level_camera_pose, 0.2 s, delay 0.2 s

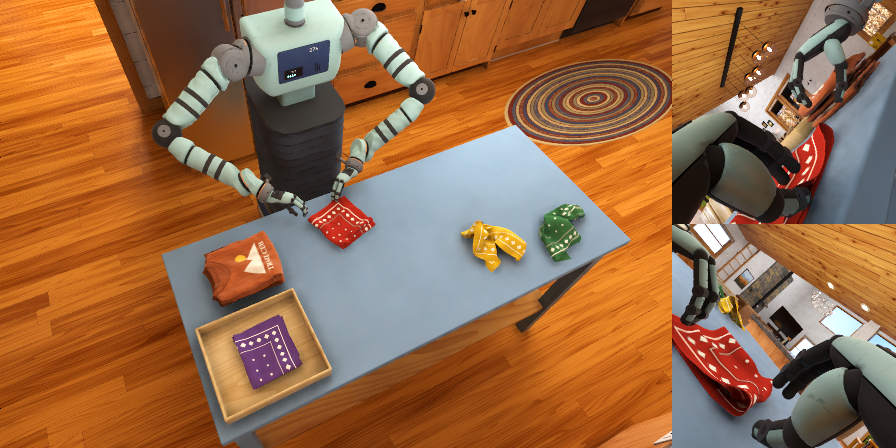R -85 1208 874, 57 79 -24, 73 -62 -31, 32, tips 12 18 104, 18 62 105, 4 62 106. L 35 1236 960, -28 74 -61, 32 67 67, 14, tips 13 -25 104, 18 -51 105, 3 -51 105. Base. Camera 2098, 2 82 57, 100 -3 0
R479802468557579476573438469032t500500500i500500500m500500500 L509809490472574439532567567014t500500500i500500500m500500500 B500500500

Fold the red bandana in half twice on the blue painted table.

L509809490472574440532567567000t499494500i500508500m500509500
